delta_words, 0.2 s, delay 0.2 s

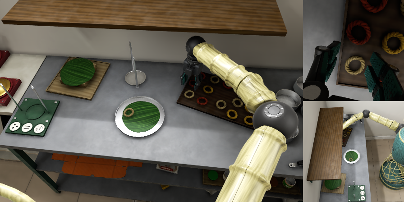R 164 894 824, 0 100 0, 84 1 -54, 60. Base. Camera 958, -3 78 62, 100 4 0

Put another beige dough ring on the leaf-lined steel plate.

R right 89 away 39 ccw 5 B500500500
